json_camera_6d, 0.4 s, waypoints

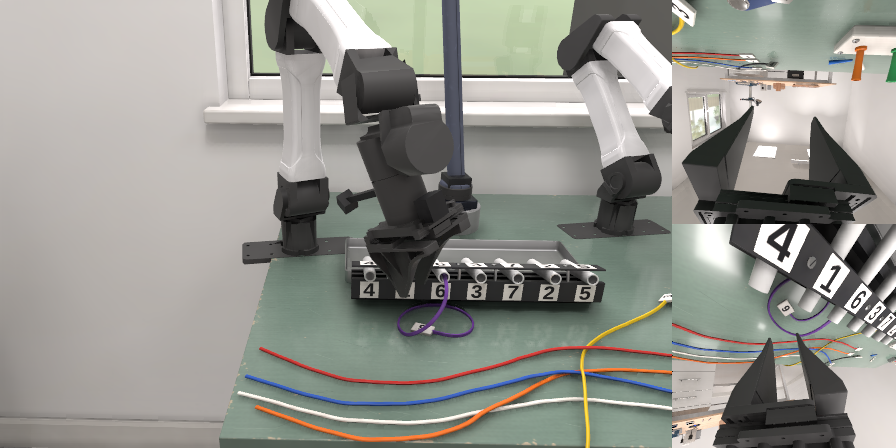R 94 75 716, 36 91 20, 72 -41 56, 31. L 577 29 760, -9 71 -70, 98 -7 -19, 75. Camera 423, 1 -92 -39
{"right": {"position": [0.094, 0.075, 0.716], "rotation": [-0.587, 0.059, 0.808, 0.723, -0.411, 0.555], "gripper": 0.031}, "left": {"position": [0.577, 0.029, 0.760], "rotation": [0.180, 0.704, 0.687, 0.980, -0.066, -0.190], "gripper": 0.075}}

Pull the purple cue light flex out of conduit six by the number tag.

{"right": {"position": [0.106, 0.098, 0.722], "rotation": [-0.793, 0.154, 0.589, 0.522, -0.326, 0.788], "gripper": 0.031}, "left": {"position": [0.577, 0.029, 0.760], "rotation": [0.180, 0.704, 0.687, 0.980, -0.066, -0.190], "gripper": 0.075}}
